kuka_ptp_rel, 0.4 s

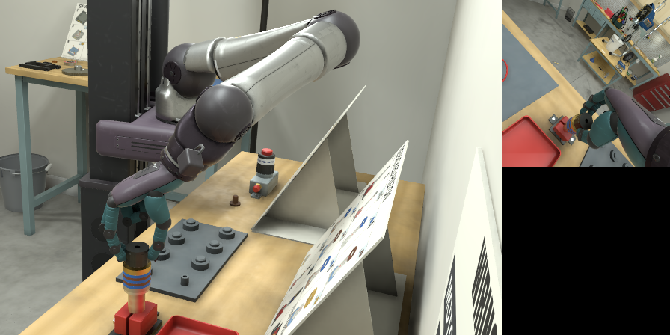R joints 28 71 -77 89 35 64 75, 117 -499 138, 1 -1 -100, -100 -10 -1, 27, tips 14 23 124, 24 65 126, 5 66 125, -10 42 56, -22 41 51. Torso joints 752. Base. Camera 355 -1195 536, -11 93 -34, 99 15 8

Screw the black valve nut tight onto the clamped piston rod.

PTP_REL {A1 13.50, A2 3.89, A3 -0.04, A4 -17.39, A5 7.53, A6 29.11, A7 34.67}
GRIP(12.1)
